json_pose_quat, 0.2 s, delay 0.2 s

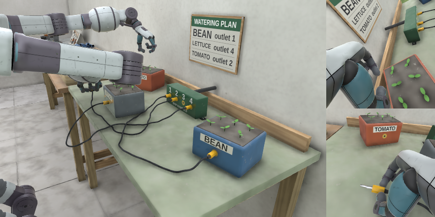R 520 340 860, 9 43 -90, 98 -19 0, 4, tips 24 39 133, 27 71 135, 9 56 78. L 915 419 1026, 4 -5 -100, -52 85 -7, 16, tips 24 -32 133, 26 -84 135, 9 -54 93. Base. Camera 226 -945 1306, 47 79 -40, 86 -51 0
{"right": {"position": [0.520, 0.340, 0.860], "rotation": [0.141, -0.753, -0.619, -0.172], "gripper": 0.004, "thumb": [0.024, 0.039, 0.133], "index": [0.027, 0.071, 0.135], "middle": [0.009, 0.056, 0.078]}, "left": {"position": [0.915, 0.419, 1.026], "rotation": [0.013, -0.272, 0.962, -0.031], "gripper": 0.016, "thumb": [0.024, -0.032, 0.133], "index": [0.026, -0.084, 0.135], "middle": [0.009, -0.054, 0.093]}, "base": [0.000, 0.000, 0.000]}

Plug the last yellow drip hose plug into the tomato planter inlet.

{"right": {"position": [0.554, 0.341, 0.877], "rotation": [0.144, -0.811, -0.541, -0.168], "gripper": 0.000, "thumb": [0.025, 0.046, 0.130], "index": [0.028, 0.065, 0.132], "middle": [0.009, 0.056, 0.079]}, "left": {"thumb": [0.025, -0.032, 0.134], "index": [0.025, -0.083, 0.135]}}
